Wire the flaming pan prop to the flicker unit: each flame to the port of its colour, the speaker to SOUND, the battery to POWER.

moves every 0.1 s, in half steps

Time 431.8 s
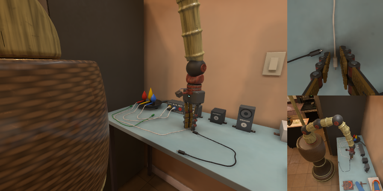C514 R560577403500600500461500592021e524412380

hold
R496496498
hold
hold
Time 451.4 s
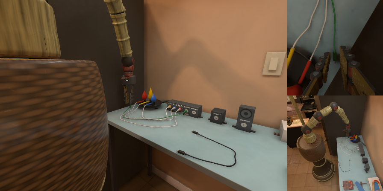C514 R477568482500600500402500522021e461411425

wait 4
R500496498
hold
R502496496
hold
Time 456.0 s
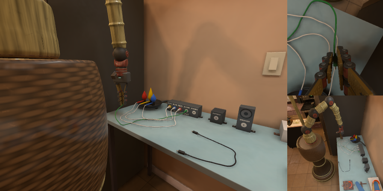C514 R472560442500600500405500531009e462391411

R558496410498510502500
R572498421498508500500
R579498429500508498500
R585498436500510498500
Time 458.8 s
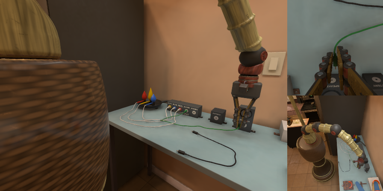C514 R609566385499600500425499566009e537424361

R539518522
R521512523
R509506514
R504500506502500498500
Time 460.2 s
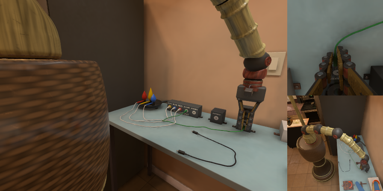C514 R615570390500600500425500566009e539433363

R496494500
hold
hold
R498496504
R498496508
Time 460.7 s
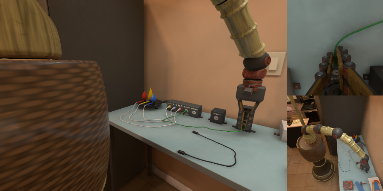C514 R615570390500600500425500566009e539433363

R500496508
R500496506
R500496504
R502496504
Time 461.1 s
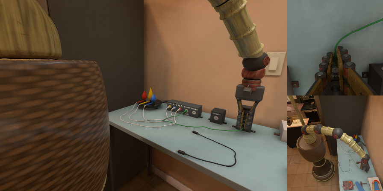C514 R616570392500600500425500566009e539434364

R506494506
R508494510502500498500
R509492514504500496500
R513490517
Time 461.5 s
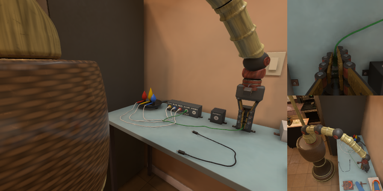C514 R617570393500600500425500566009e539436364

R517488519504500494500
R519488523506500492500
R519488523
hold
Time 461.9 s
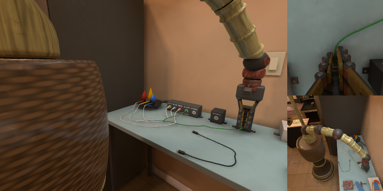C514 R618570394500600501425500566009e539438365

R510488510504500496500
R504490504502500496500
R498492498500500498500
R492494494
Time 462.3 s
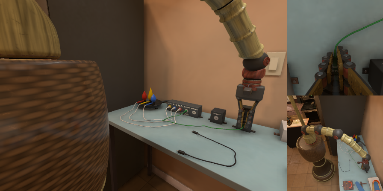C514 R618570394500600500425500566009e539437365

R492494492500500500500
hold
R492494494
hold
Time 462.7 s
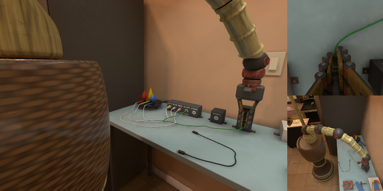C514 R618570394500600500425500566009e539435364

hold
R492494494500500500512
hold
R492494492498500502500
hold
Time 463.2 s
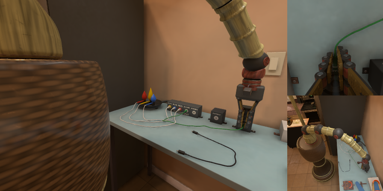C514 R618570394500600501425500566009e539435364

hold
hold
hold
hold
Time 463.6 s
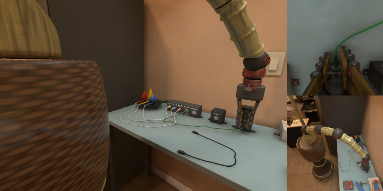C514 R617570393500600500425500566021e539436364

hold
hold
hold
R494486496
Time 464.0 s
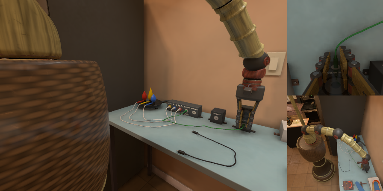C514 R617570393500600500425500566021e539436364

R488476493500498500500
R472468491500492498500
R450470490500480500500
R426478491500454500500
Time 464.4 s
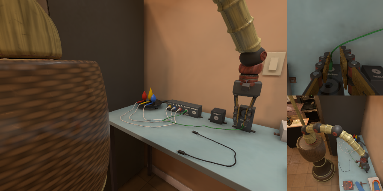C514 R610565391500600500418500557021e537426364

R410490492500430500500
R402498492500416500500
R402496494500412502500
R400496492498410502500
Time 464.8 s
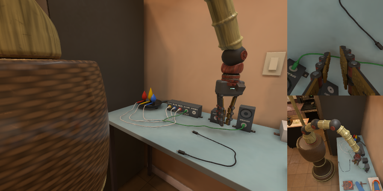C514 R590565390500600500400500500021e531413365

R402498492498410502500
R406502492500414502500
R414504492500424502500
R428508493500446500500
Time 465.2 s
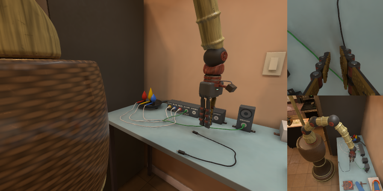C514 R572566389500600500417500445021e525406367

R444510496500468500500
R460510496500484502500
R476506497
R486502497
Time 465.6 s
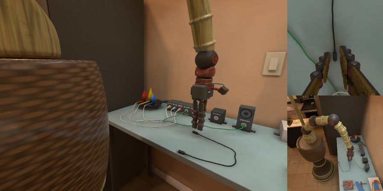C514 R564568388500600500423500436021e523405368

hold
R498496500
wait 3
R498506500
R498516502
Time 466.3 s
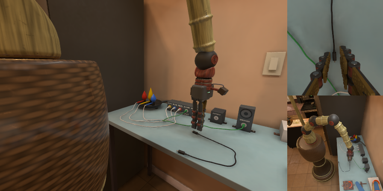C514 R564569389500600500423500437021e523405369

R498528502
R498532504
R498528502
R500514500
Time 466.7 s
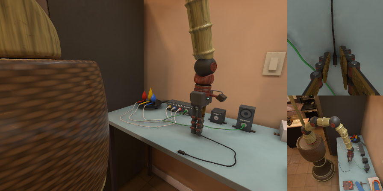C514 R565576389499600500423499437021e525411370

R498504498
hold
hold
R498496500500500498479
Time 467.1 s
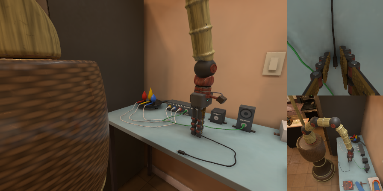C514 R565577389500600500423500437021e526412370

hold
hold
hold
hold
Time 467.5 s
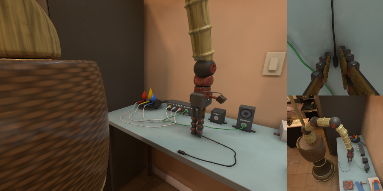C514 R565577389500600500423500437017e525412370

hold
hold
hold
hold
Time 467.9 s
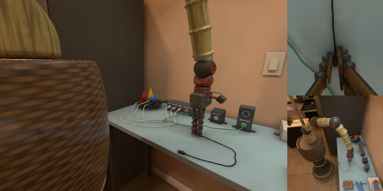C514 R565577389500600500423500437009e525412370

hold
hold
hold
R498486500
R502476502500502500500
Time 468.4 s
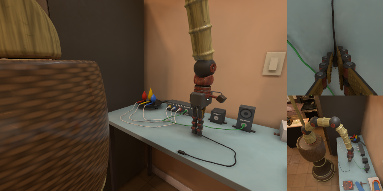C514 R565576389500600500423500437009e525411370

R510460508500510500500
R515450513500524502500
R527450523500550500500
R537462530500572500500
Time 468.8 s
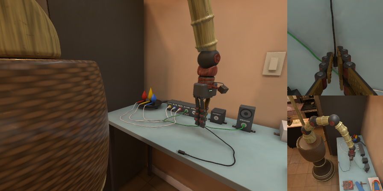C514 R569567393500600500409500459009e523406370

R545480534500582500500
R550490538500586500500
R550496538500588500500
R550496538502586498500
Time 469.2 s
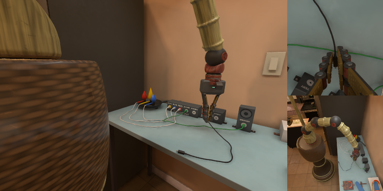C514 R581565401499600499402499520009e525410372

R548500538502584498500
R546504538502578498500
R541510534500556498500
R531516529500532498500
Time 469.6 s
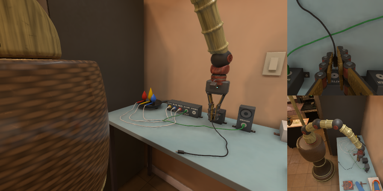C514 R591568408500600500422500563009e528419375

R519514521
R509510512
R504502506
hold
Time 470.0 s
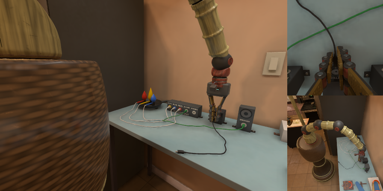C514 R593570411500600500424500565009e529424376

hold
hold
hold
R500498504500502500500
R502498506
